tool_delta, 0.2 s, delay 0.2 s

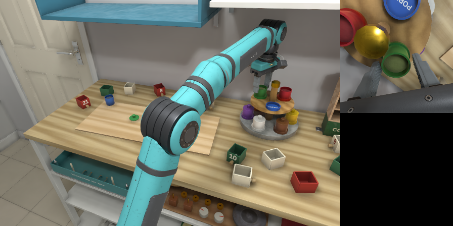R 346 484 859, 0 100 0, -84 0 -54, 54. Camera 641, -3 57 82, 100 6 0

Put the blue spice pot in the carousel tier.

R470554472501500494500
